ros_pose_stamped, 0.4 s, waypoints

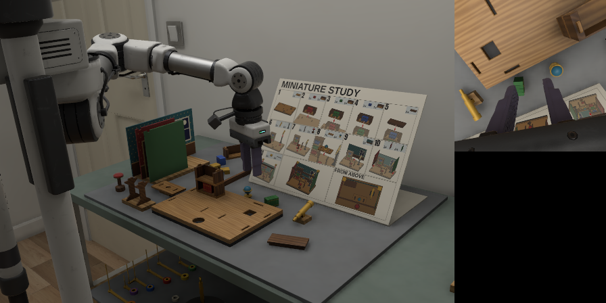R 636 -80 109, 2 0 -100, 25 97 0, 34. Base. Camera -173 -848 543, 65 68 -33, 71 -70 -7
pose: {position: {x: 0.6362, y: -0.0805, z: 0.1087}, orientation: {x: 0.128, y: 0.992, z: 0.001, w: 0.009}}
gripper: {position: 0.0338}
base: {forward: 0.0000, left: 0.0000, turn_left: 0.000}

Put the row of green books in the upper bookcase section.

pose: {position: {x: 0.6604, y: -0.1175, z: 0.0677}, orientation: {x: 0.203, y: 0.979, z: 0.001, w: -0.001}}
base: {forward: 0.0000, left: -0.0001, turn_left: 0.000}
